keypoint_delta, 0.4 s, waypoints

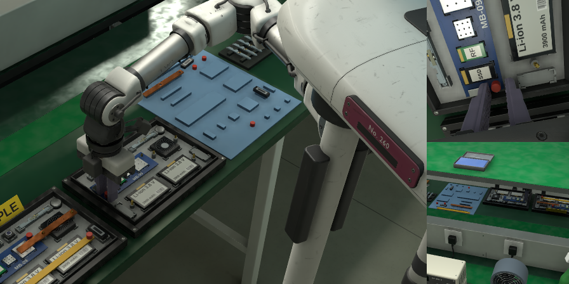R -137 1006 957, 0 100 0, 78 0 -63, 20. Base. Camera 1040, 5 67 74, 100 -7 0

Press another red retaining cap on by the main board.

R541474538504500497495501504 B500500500
